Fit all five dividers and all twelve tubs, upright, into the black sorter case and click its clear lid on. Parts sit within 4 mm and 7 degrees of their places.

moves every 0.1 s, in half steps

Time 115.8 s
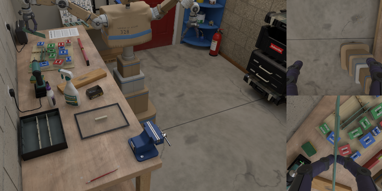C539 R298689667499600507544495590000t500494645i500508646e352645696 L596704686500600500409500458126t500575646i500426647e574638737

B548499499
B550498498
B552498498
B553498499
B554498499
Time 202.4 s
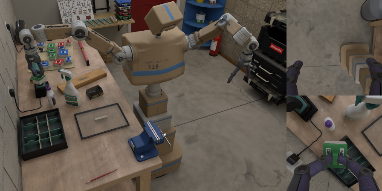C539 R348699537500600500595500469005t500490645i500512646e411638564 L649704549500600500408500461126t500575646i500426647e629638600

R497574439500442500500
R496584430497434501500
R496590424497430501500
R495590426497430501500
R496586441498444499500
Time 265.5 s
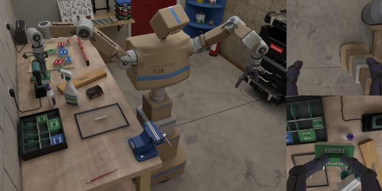C539 R358696542500600500474500597019t500482646i500518646e421634560 L657705538500600500408500460126t500575646i500426647e637638590

hold
hold
hold
hold
hold
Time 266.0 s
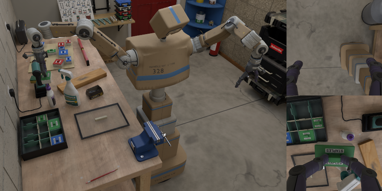C539 R358696542500600500474500597019t500482646i500518646e421634560 L657705539500600500408500460126t500575646i500426647e637638590

hold
R501506492
R499520478500498500500
R496538458501496498500
R495552445501494498500
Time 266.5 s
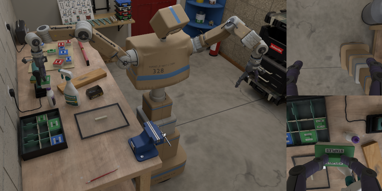C539 R357702536501600500473500596019t500482646i500518646e420636557 L657705539500600500408500460126t500575646i500426647e637638590

R492566429500492500500
R492576416498492499500
R493582410499492497500
R491586407499490497500
R491586409500490500500
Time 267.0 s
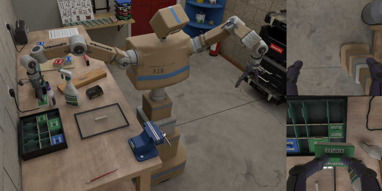C539 R355723513503600501465500594019t500482646i500518646e412651545 L657705539500600500408500460126t500575646i500426647e637638590

R490582411500492500500
R493574421498492499500
R494564436498494499500
R495550460
R498536482
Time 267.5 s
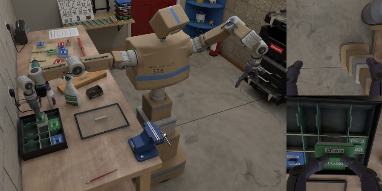C539 R354741497504600503460499592019t500482646i500518646e407678534 L657705539500600500408500460126t500575646i500426647e637638590

R499516496
hold
R503496503
hold
R503496503
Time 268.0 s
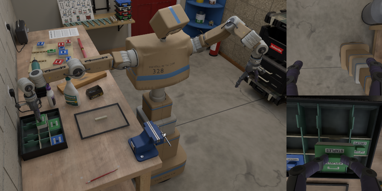C539 R353743496504600502460500592019t500482646i500518646e407681533 L657705539500600500408500460126t500575646i500426647e637638590

R503502503497498501500
R505512504
R504522506
R502528505
R502536505
